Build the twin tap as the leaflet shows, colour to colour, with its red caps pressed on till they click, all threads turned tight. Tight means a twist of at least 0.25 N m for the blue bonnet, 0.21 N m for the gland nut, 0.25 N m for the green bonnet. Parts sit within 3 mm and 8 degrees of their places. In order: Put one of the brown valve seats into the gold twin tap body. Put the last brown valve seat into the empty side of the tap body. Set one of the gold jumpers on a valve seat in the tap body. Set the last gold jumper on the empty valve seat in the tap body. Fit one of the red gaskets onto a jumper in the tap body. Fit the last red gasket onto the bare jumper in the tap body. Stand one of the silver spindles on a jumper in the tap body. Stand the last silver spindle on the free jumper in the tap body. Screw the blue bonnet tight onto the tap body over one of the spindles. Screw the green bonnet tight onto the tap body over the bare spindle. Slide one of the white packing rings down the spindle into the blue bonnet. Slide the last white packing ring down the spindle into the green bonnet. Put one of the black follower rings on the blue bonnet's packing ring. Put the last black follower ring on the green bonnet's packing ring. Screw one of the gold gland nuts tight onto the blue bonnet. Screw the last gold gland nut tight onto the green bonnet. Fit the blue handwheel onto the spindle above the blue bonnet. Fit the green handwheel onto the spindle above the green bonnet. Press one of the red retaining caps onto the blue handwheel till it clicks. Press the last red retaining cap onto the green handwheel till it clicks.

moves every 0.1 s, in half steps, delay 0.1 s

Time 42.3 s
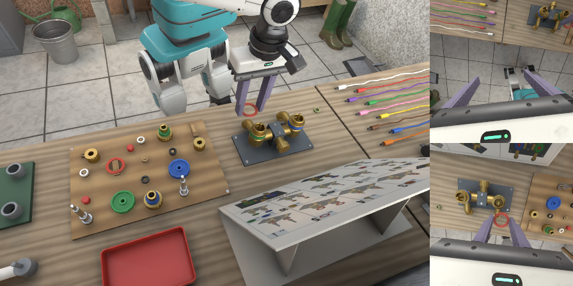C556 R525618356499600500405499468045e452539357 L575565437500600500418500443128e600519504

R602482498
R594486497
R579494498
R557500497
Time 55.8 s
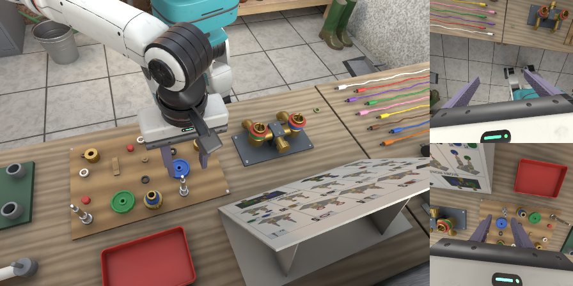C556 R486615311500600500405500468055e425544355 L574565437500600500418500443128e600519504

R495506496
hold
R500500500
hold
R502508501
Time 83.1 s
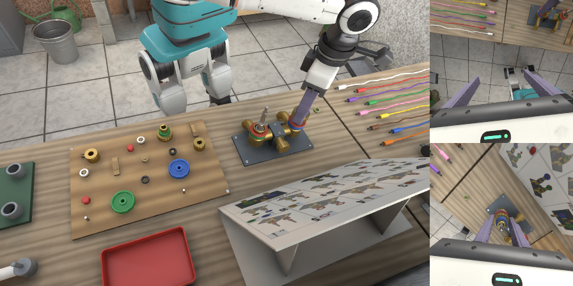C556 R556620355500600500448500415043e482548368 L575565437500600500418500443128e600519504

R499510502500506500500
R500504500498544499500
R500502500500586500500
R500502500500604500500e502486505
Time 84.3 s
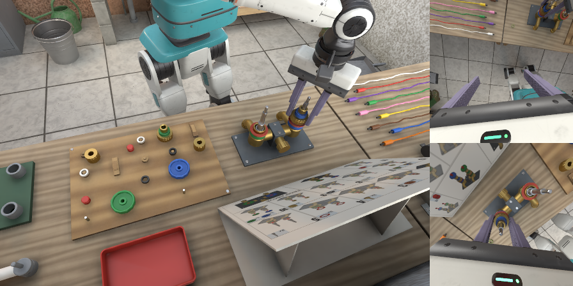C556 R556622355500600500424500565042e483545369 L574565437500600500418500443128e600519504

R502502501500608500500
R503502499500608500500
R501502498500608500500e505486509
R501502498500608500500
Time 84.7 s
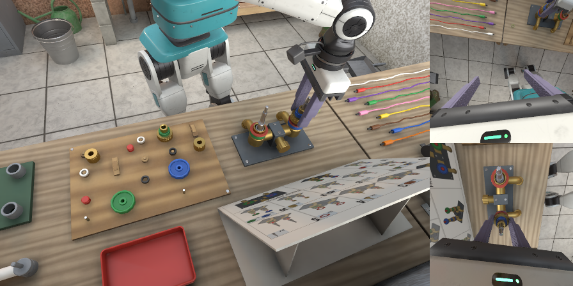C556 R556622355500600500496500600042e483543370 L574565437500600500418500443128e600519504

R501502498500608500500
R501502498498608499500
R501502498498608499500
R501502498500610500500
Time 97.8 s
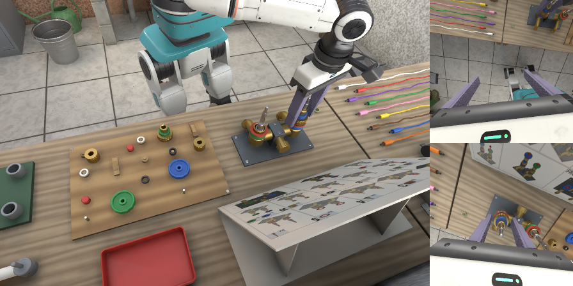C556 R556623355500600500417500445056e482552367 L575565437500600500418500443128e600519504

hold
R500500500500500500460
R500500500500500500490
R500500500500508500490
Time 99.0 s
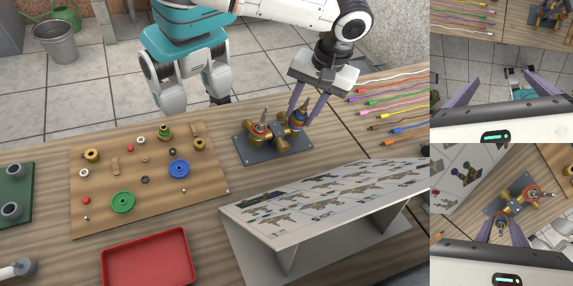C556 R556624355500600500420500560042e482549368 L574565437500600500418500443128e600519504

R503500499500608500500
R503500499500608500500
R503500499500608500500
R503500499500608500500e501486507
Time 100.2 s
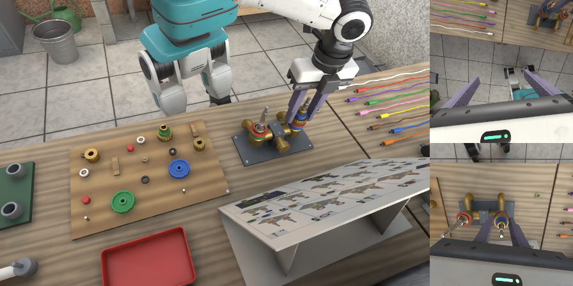C556 R556624355500600500600500508042e483544370 L575565437500600500418500443128e600519504

R501500498500608500500e504482510
R501500498500606500500
R501500498499606502500
R501500498499608502500
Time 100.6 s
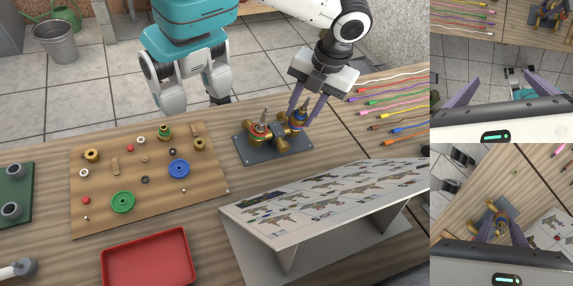C556 R556624355500600500575500434042e484541372 L574565437500600500418500443128e600519504

R499500497500608500500
R499500497500600500500
R499500497500564500500
hold
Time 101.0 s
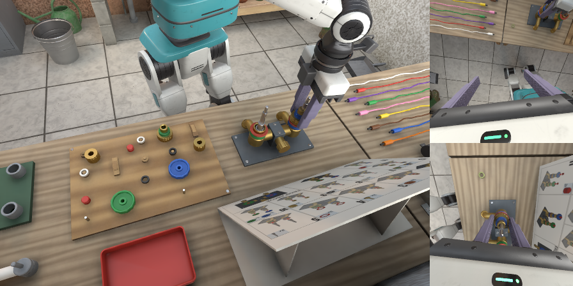C556 R556624355500600500511500401042e485539373 L575565437500600500418500443128e600519504

hold
hold
R499500497499500502514
hold
hold
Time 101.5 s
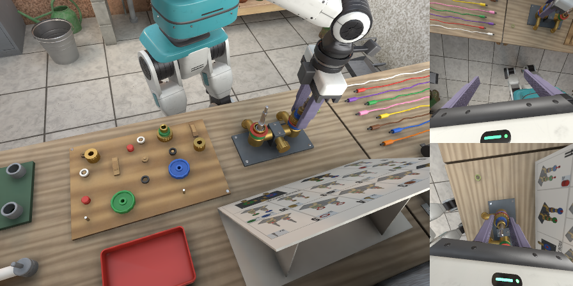C556 R556624355500600500506500400042e485539374 L575565437500600500418500443128e600519504

hold
hold
R501500503
R501500503500476500500
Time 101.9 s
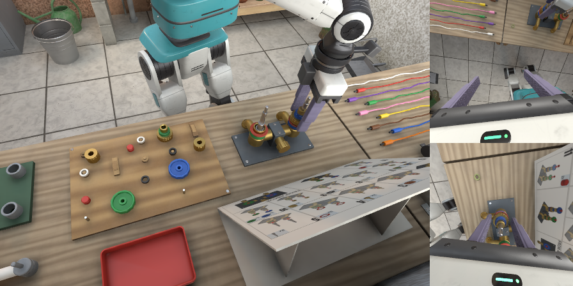C556 R556624355500600500506500400056e485539374 L574565437500600500418500443128e600519504

R499500502500434500500
R500500500500402500500
R500500500500394500500
R500500500500392500500
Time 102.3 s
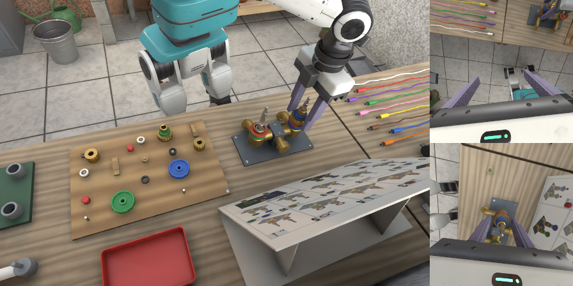C556 R556624355500600500547500412056e485540373 L574565437500600500418500443128e600519504

R500500500500392500500
R500500500500392500500
R500500500502394501500
R500500500500394500500
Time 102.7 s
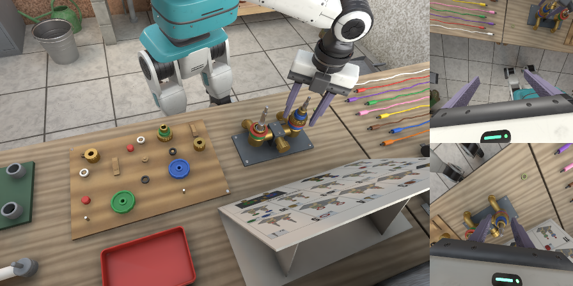C556 R556624355500600500596500473056e484543371 L575565437500600500418500443128e600519504

R500500500500392500500
R500500500500392500500
R500500500500392500500
R500500500500392500500e498500499
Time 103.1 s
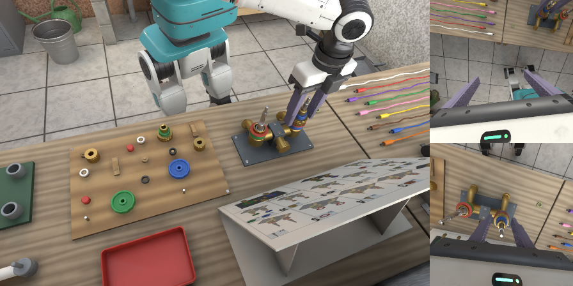C556 R556624355500600500586500550056e483546369 L574565437500600500418500443128e600519504

R500500500500394500500
R500500500500394500500
R500500500500392500500
R500502500500392500500
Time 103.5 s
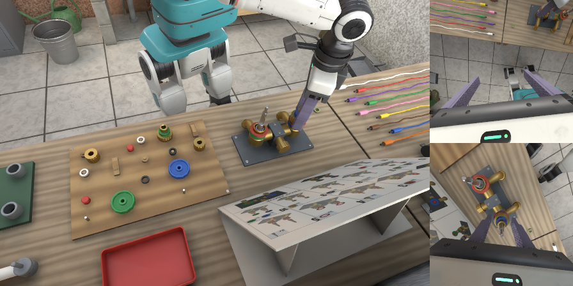C556 R556624355500600500524500597056e483546369 L575565437500600500418500443128e600519504

R500500500500392500500
R500500500500392500500
R500500500500394500500
R500500500500394500500
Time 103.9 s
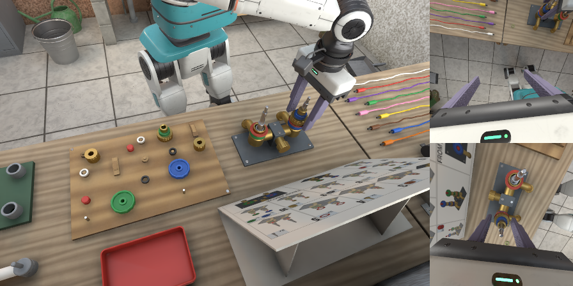C556 R556624355500600500446500584056e482549368 L575565437500600500418500443128e600519504

R500500500499392502500
R500500500499392502500
R500500500502392501500
R500500500500394500500
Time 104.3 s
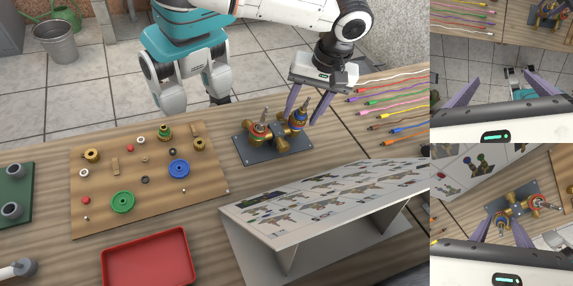C556 R556624355500600500402500520056e482551367 L575565437500600500418500443128e600519504

R500500500500394500500
R500500500500416500500
R500500500500458500500
hold
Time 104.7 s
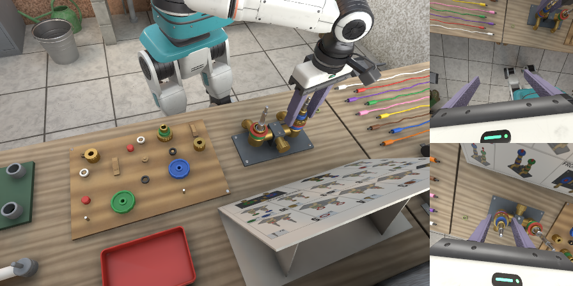C556 R556624355500600500414500449056e482552367 L575565437500600500418500443128e600519504

hold
R500500500500502500460
R500500500500502500460
R500500500500500500460
hold
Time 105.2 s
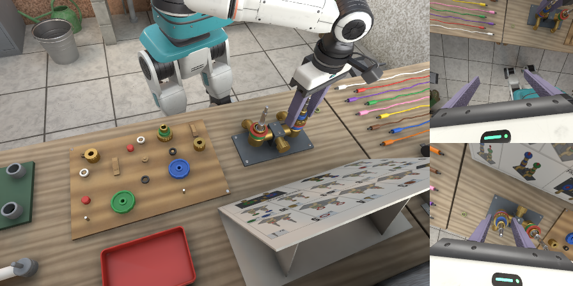C556 R556624355500600500417500445056e482552367 L575565437500600500418500443128e600519504

R500500500500500500460
R500500500500500500490
R500500500500508500490
R500500500500542500490e501490503
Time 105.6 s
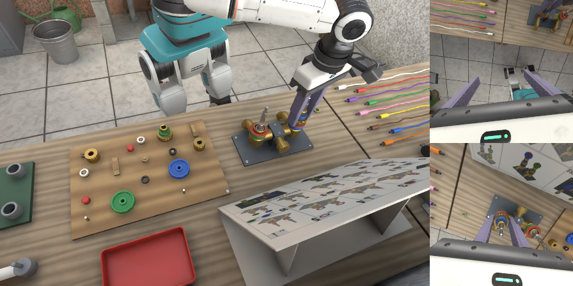C556 R556624355500600500417500445042e482552367 L575565437500600500418500443128e600519504

R500500500500578500500
R500500500500594500500
R500500500500596500500
R500500500500598500500
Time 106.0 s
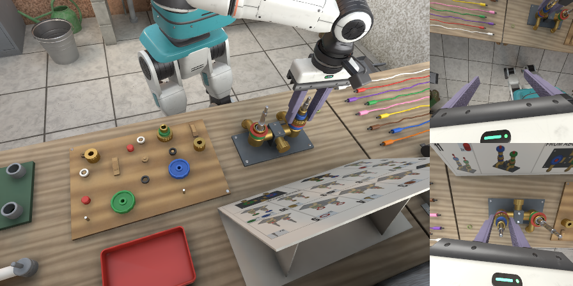C556 R556624355500600500401500490042e482551367 L575565437500600500418500443128e600519504

R500500500500598500500
R500500500500598500500
R500500500500598500500
R502500501500598500500
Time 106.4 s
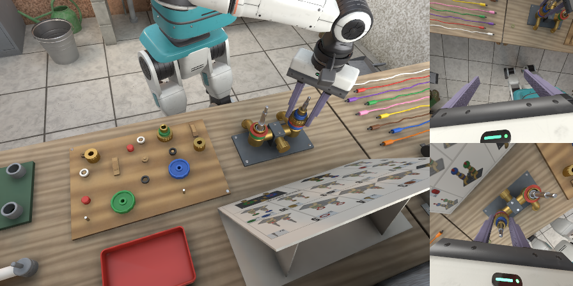C556 R556624355500600500419500559042e482550368 L574565437500600500418500443128e600519504

R503500499500598500500
R503500499500598500500e504488506
R503500499500598500500
R503500499500598500500
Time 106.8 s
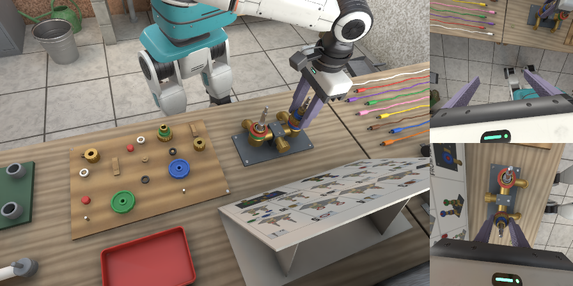C556 R556624355500600500479500598042e482548368 L574565437500600500418500443128e600519504

R501500498500594500500
R498500499500562500500
R500500500498522499490
R501500498498506499490
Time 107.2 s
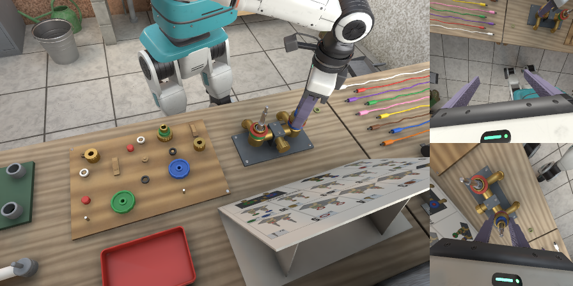C556 R556624355500600500538500592042e483547369 L575565437500600500418500443128e600519504

R501500498500502500490
hold
hold
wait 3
R501500498500520500500
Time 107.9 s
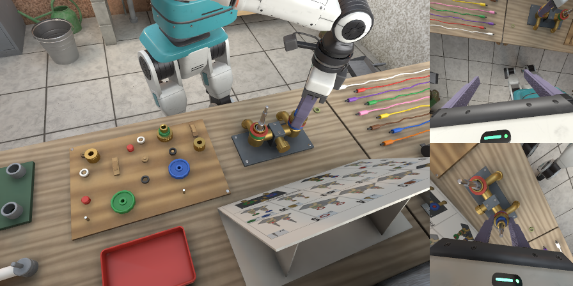C556 R556624355500600500539500592042e483547369 L574565437500600500418500443128e600519504

R501500498500534500500
R501500498500528500500
R500500500500514500500
hold
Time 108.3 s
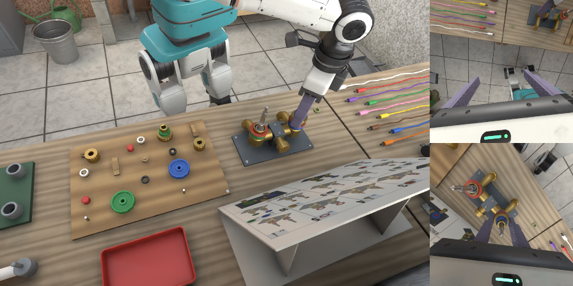C556 R556624355500600500553500585043e483547369 L575565437500600500418500443128e600519504

hold
R498500499500502500513
hold
hold
hold
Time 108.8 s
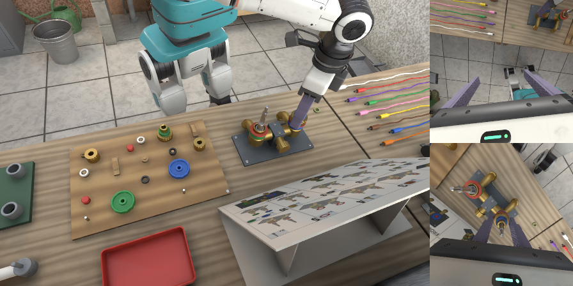C556 R556624355500600500554500584055e483547369 L575565437500600500418500443128e600519504

R502498501
R502484501500496500500
R499468502500488500500
R496450500500478500500
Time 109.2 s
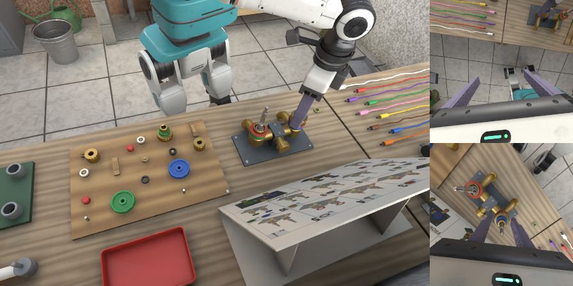C556 R556621355500600500552500585056e483546369 L575565437500600500418500443128e600519504

R489436500500472500500
R481428499500468500500
R472428499500464500500
R460434499500462500500
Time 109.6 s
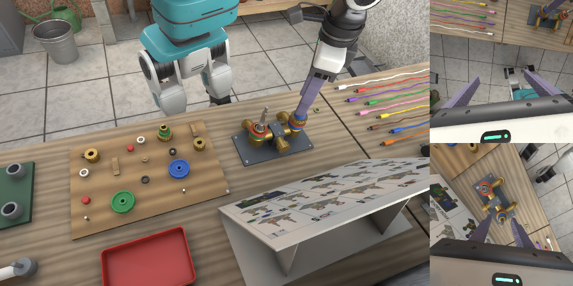C556 R553608355500600500532500595056e480540369 L575565437500600500418500443128e600519504

R447444498500462500500e446460484
R434460497502464501500
R426474496501464503500
R420488495501464503500
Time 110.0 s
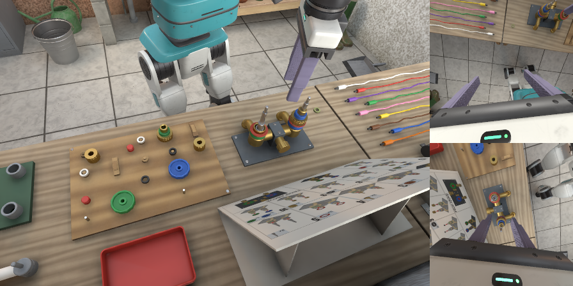C556 R541597354501600500505500600056e468532365 L575565437500600500418500443128e600519504

R420498495502464501500
R420508495502464501500
R422514496499462502500
R422518496499462502500
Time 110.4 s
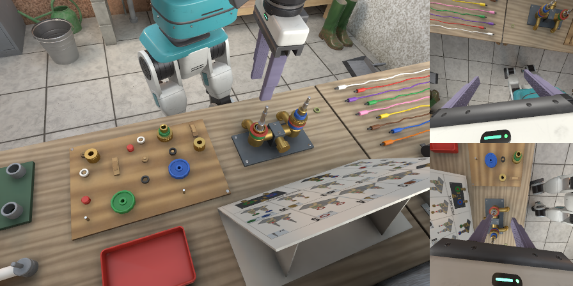C556 R523597353500600500477500597056e450531359 L574565437500600500418500443128e600519504

R422522496502464501500
R422524496502464501500
R424526495501464503500
R424526495501464503500e430518502
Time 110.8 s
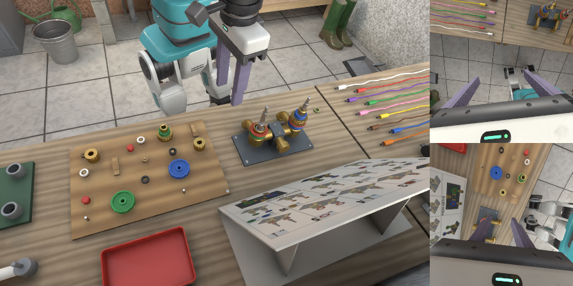C556 R506602353501600500450501587056e433535357 L574565437500600500418500443128e600519504

R424528497499464502500e429518505
R426530496500464500500
R428534497502464501500
R428538497501464503500
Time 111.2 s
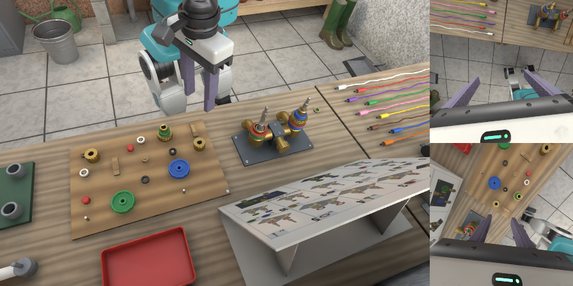C556 R490608352501600500429501570056e416540358 L574565437500600500418500443128e600519504

R431540495499462502500
R434544497500462500500
R441550497500464500500
R453554498501468503500
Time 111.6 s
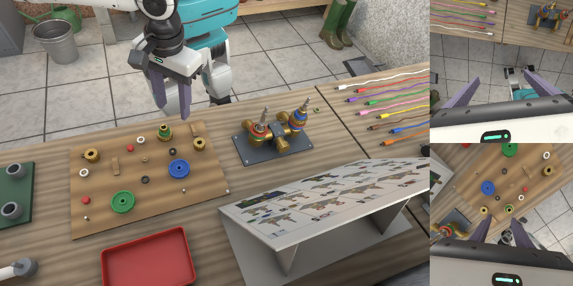C556 R475617351501600500412501547056e402548361 L574565437500600500418500443128e600519504

R468552498501472503500
R483540500500480500500
R492528499500486500500
hold
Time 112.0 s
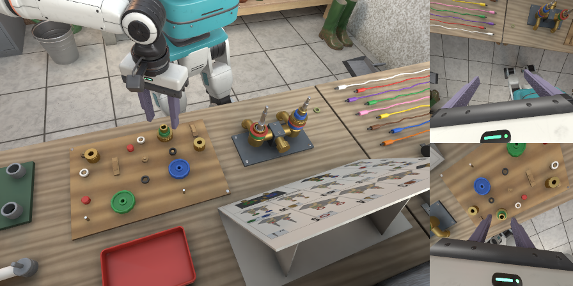C556 R469627351500600500405500530056e395553364 L575565437500600500418500443128e600519504

R500504500
hold
hold
R500510500
R500524500
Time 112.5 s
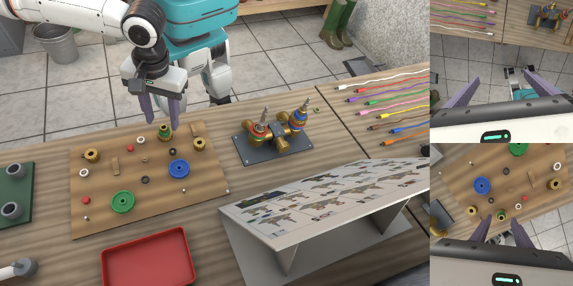C556 R469628351500600500404500528056e395554364 L575565437500600500418500443128e600519504

R500534500e501504498
R500540500e501502498
R501538498
R501534498
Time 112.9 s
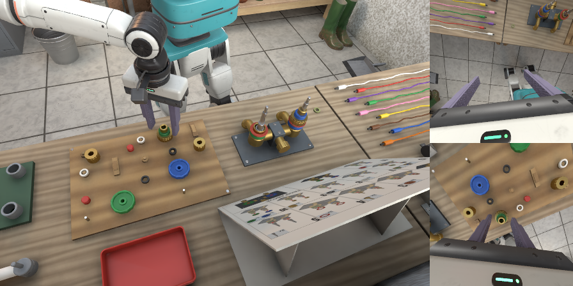C556 R469635351500600500404500528056e396555364 L574565437500600500418500443128e600519504

R500524500
R499514502
R500508500
hold
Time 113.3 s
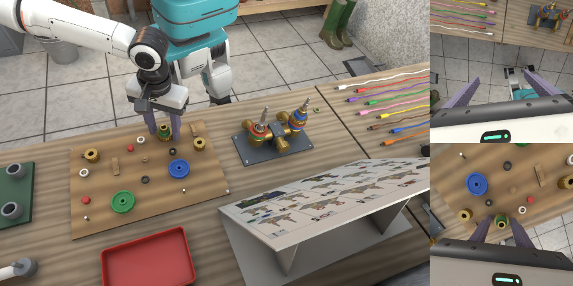C556 R469641351500600500404500529056e397556363 L575565437500600500418500443128e600519504

R500500500
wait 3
R500500500500500500460
R500500500500500500460
R500500500500500500460
hold
hold
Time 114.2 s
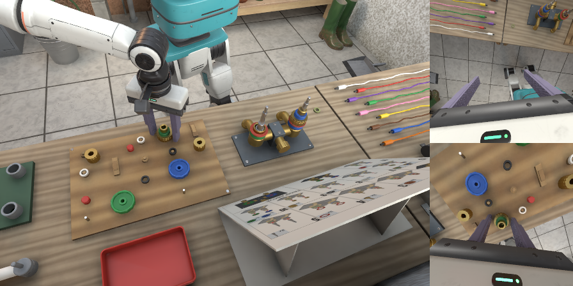C556 R469641351500600500404500529056e397556363 L575565437500600500418500443128e600519504

hold
R500500500500500500460
R500500500500500500490
R500490500500498500490
R500474500500496500490
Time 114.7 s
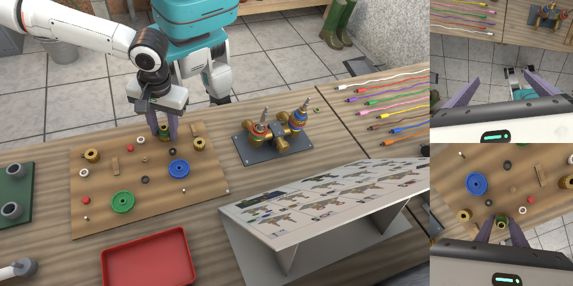C556 R469641351500600500404500529042e397556363 L575565437500600500418500443128e600519504

R503456499498490499500
R504442500500480500500
R509432499500470500500
R516428498500466500500
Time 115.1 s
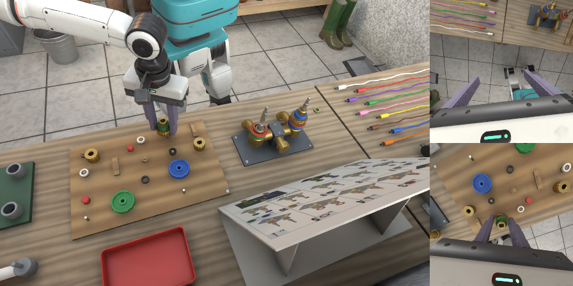C556 R469633351500600500402500520042e396555364 L574565437500600500418500443128e600519504

R524428499500464500500
R533430498500464500500e531466489
R542436498500464500500
R549440496500464500500
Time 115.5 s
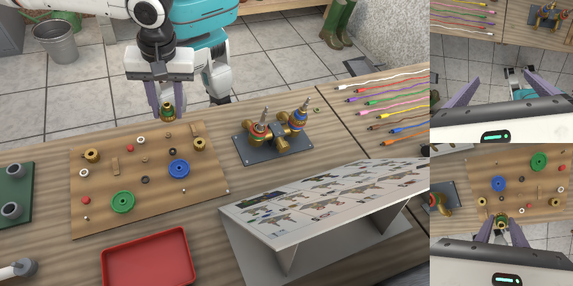C556 R474617350500600500400500494042e400549362 L574565437500600500418500443128e600519504

R555446497499466502500
R562454497500466500500
R566462497500464500500
R571466495500464500500
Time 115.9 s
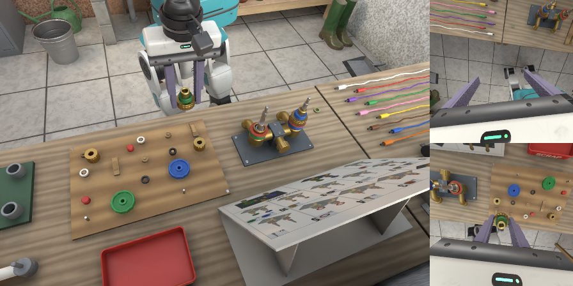C556 R486605350500600500405500468042e412543358 L575565437500600500418500443128e600519504

R573472495500464500500e570476492
R573478495499466497500
R573482495499466497500
R576484494498464499500
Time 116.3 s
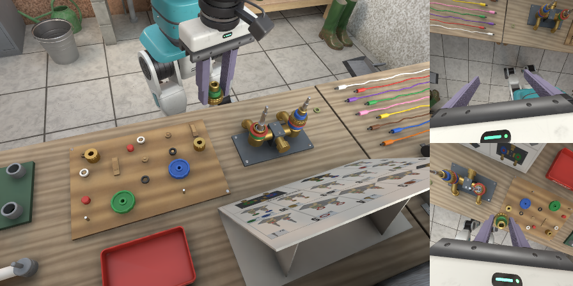C556 R502599348500600500418500443042e427538356 L575565437500600500418500443128e600519504

R578488495500464500500
R578490495500464500500
R571494495498468499500
R562500495499472497500
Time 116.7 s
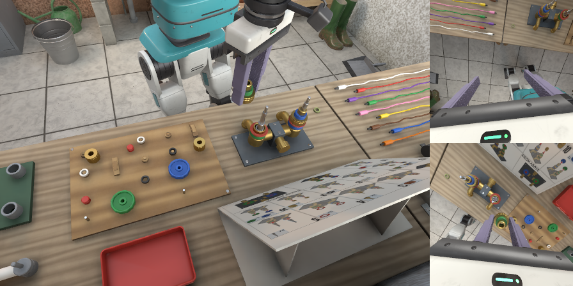C556 R518597347499600501436500423042e445537356 L575565437500600500418500443128e600519504

R548506498499476497500
R529510497498484499500
R514510497498492499500
R504504500500496500500
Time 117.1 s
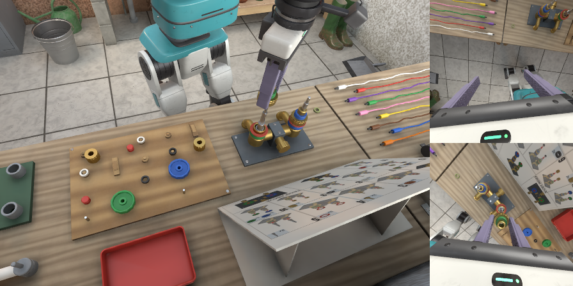C556 R529598347500600500451500413042e455539358 L575565437500600500418500443128e600519504

hold
hold
hold
R500512500
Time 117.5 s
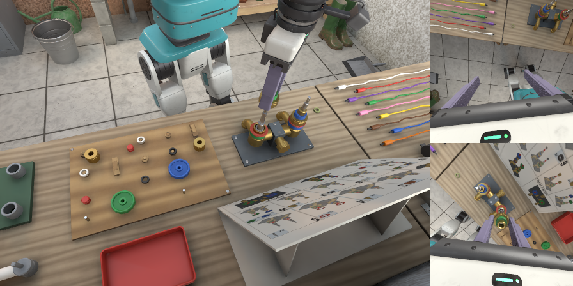C556 R530599347500600500452500412042e456539358 L575565437500600500418500443128e600519504

R501528498
R501540498e495512496
R500546500e496516494
R499546502e496518494
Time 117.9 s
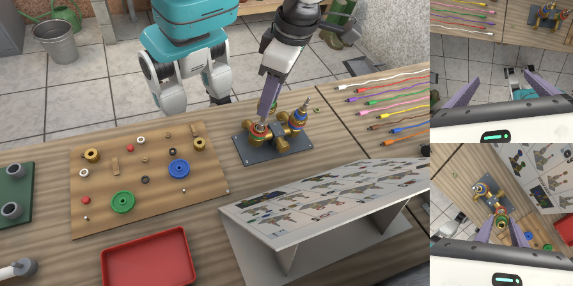C556 R530605346500600500452500412042e456541357 L575565437500600500418500443128e600519504

R500546500e493518495
R500540500
R500534500
R500530500
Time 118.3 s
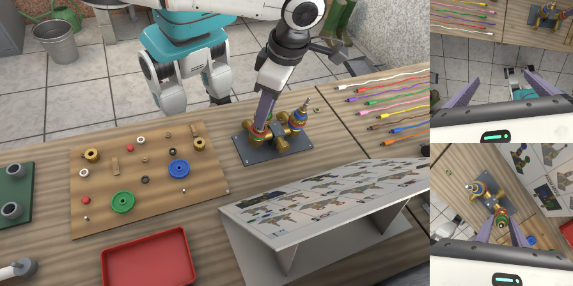C556 R530615346500600500452500412042e455545356 L575565437500600500418500443128e600519504

R500526500
R500522500
R500518500
R500514500
